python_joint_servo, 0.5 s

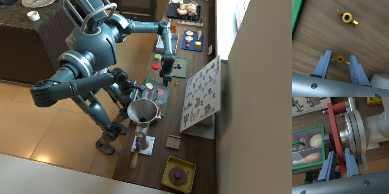R joints -37 121 50 124 -82 65 -135, 438 -233 209, 40 11 -91, 23 -97 -1, 21. L joints 81 39 -91 104 -97 84 -85, 442 138 18, -1 -3 -100, 51 -86 2, 38. Torso joints 368. Base. Camera 734 -789 1020, -27 58 -76, 90 43 0
right.servo_j([-0.642, 2.109, 0.875, 2.162, -1.426, 1.135, -2.349])
right.gripper.move(0.021)
left.servo_j([1.411, 0.678, -1.582, 1.809, -1.694, 1.470, -1.475])
left.gripper.move(0.038)
torso.move(0.368)
base.move(0.000, 0.000, 0.000)

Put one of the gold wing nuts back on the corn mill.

right.servo_j([-0.362, 1.775, 0.868, 2.252, -1.343, 1.465, -2.522])
right.gripper.move(0.060)
left.servo_j([1.385, 0.788, -1.339, 1.890, -1.530, 1.198, -1.563])
left.gripper.move(0.000)
